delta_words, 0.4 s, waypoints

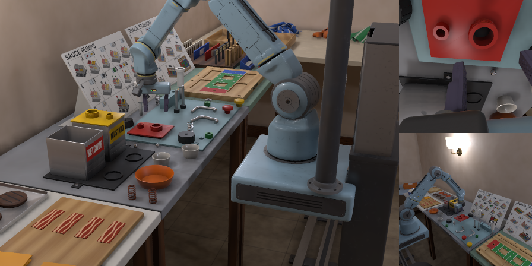R -176 596 1682, 0 100 0, 100 0 -4, 56. Base. Camera 688, 0 38 93, 100 1 0

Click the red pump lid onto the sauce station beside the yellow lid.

R right 5 down 65 away 4 cw 1 B500500500
